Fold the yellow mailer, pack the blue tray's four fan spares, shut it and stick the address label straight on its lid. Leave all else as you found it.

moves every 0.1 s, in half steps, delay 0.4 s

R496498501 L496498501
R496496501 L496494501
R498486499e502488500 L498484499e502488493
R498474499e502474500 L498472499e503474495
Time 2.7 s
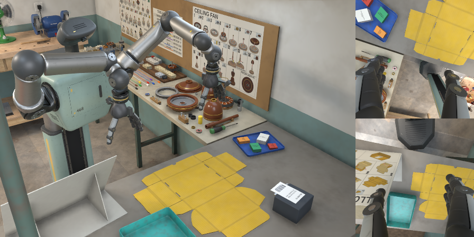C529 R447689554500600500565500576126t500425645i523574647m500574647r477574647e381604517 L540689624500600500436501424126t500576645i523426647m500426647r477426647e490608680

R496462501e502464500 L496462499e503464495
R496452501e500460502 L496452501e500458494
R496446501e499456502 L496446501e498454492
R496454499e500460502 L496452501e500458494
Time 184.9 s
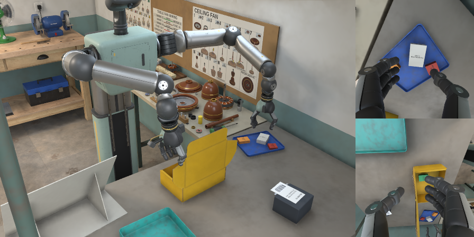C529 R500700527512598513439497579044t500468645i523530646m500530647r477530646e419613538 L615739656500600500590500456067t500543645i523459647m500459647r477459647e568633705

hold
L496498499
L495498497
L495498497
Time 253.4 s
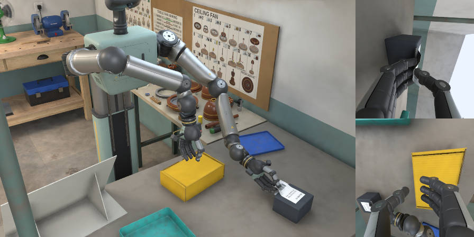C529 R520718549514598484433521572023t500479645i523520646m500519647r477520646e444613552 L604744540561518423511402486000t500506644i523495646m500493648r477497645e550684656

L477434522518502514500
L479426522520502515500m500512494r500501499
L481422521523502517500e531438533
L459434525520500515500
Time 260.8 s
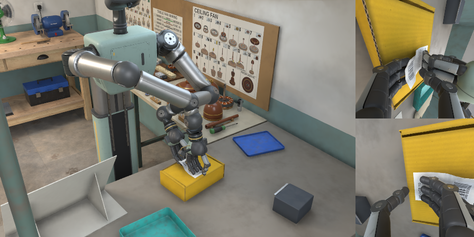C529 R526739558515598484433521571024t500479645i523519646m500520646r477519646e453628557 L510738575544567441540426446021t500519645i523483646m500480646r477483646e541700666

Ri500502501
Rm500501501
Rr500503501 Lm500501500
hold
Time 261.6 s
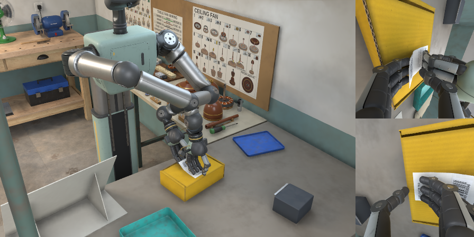C529 R526739558514598485433521572023t500479645i523519646m500519646r477519646e454628557 L510738575544567441540426446017t500519645i523483646m500484647r477483646e541700666

hold
Rm500501501r500504501
Ri500504501 Lm500499500
Rr500505501 L500500498
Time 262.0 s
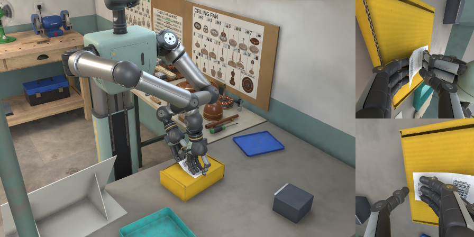C529 R526739558514598485433521572023t500479645i523519647m500520647r477519647e454628557 L510738575544567441540426446017t500519645i523483646m500484647r477483646e541700666

Rm500502501
L500498500
Ri500504501
hold
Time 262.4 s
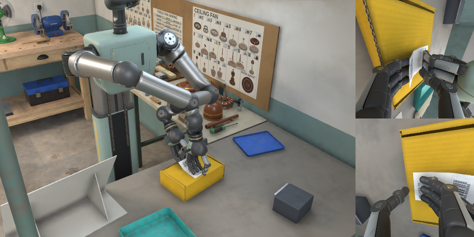C529 R526739558514598485433521572023t500479645i523519647m500520647r477519646e454628557 L510738575544567441540426446018t500519645i523483646m500483647r477483646e541699666

hold
L497498503
L493498506
L492498508
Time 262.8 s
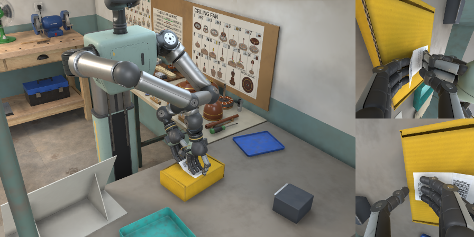C529 R526739558514598485433521572024t500479645i523520646m500520646r477520646e454628557 L510738575544567441540426446018t500519645i523483646m500483647r477483646e541699666

L490498511
Rm500501502r500505502 L488496511
L488496511
L488496511
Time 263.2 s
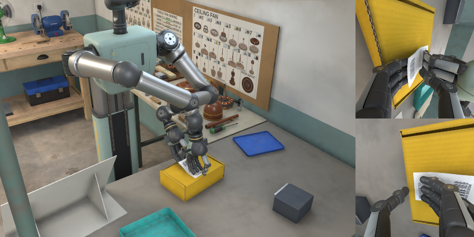C529 R526739558514598485433521572024t500479645i523520646m500520646r477520646e454628557 L510738576544567441540426446018t500519645i523483646m500483647r477483646e540700667

Rm500500501
Rr500503501 Lm500499498
Ri500501501
L493498504
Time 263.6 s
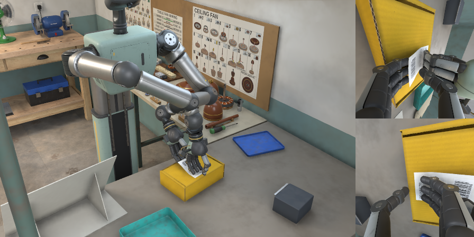C529 R526738558514598485433521572024t500479645i523521647m500520647r477521647e453627557 L509737577545567441540426446017t500519645i523483646m500484647r477483646e539702668

L486498512m500499499
Rr500503501 L480496519
L475496525
Rr500502501 L475496525m500500501
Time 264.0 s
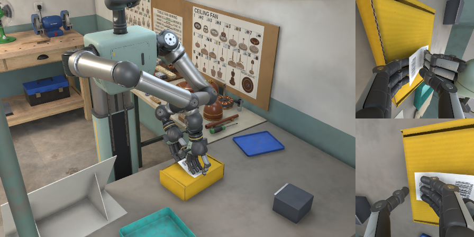C529 R526738558514598485433521572023t500479645i523521647m500520647r477521647e453627557 L509737577545567441540426446018t500519645i523483646m500483647r477483646e538702669

Ri500501500m500502500 L475492531
L476490537
L484494525
Ri500501501m500503501 L494498508
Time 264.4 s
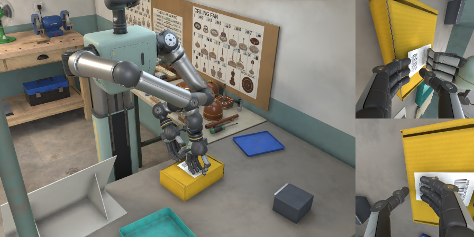C529 R526739558514598485433521572023t500479645i523520647m500519647r477520647e454628557 L504737583544567441540426446018t500519645i523483646m500483646r477483646e534706673

hold
hold
Rm500504501
L504498501t500502500i500498500m500498500r500497500
